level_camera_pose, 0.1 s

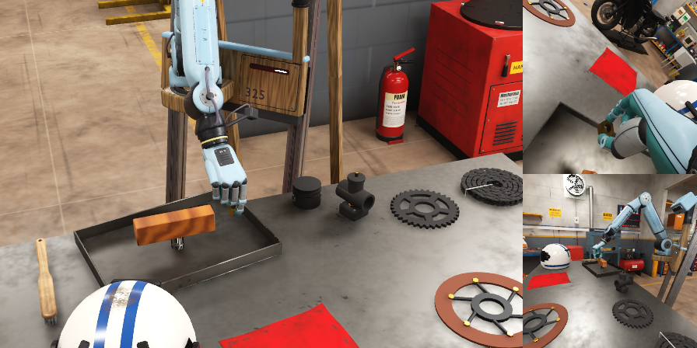R -65 860 1296, 0 100 0, 44 0 -90, 10, tips 15 30 124, 16 65 125, 6 45 63, -10 42 56, -22 42 51. Camera 998, 0 52 86, 100 1 0
R484715574500600500544500410010t500500500i500500500m500500500r500500500l500500500

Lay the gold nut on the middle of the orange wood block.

R467713578500600500538500407000t502516495i503483494
